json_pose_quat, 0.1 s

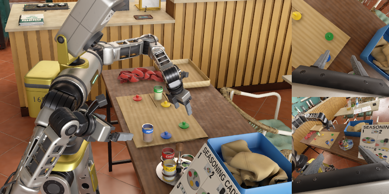R 235 -266 370, 47 74 -48, 80 -59 -12, 110. L 443 230 176, 29 31 -91, 72 -69 -1, 67. Base. Camera 416 -1182 949, -9 89 -46, 99 11 2
{"right": {"position": [0.235, -0.266, 0.370], "rotation": [0.273, -0.781, -0.361, -0.430], "gripper": 0.110}, "left": {"position": [0.443, 0.230, 0.176], "rotation": [0.089, -0.898, -0.383, -0.199], "gripper": 0.067}, "base": [0.000, 0.000, 0.000]}

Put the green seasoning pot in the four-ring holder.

{"right": {"rotation": [0.272, -0.782, -0.361, -0.430]}, "left": {"position": [0.435, 0.293, 0.177], "rotation": [0.103, -0.865, -0.452, -0.192], "gripper": 0.069}}
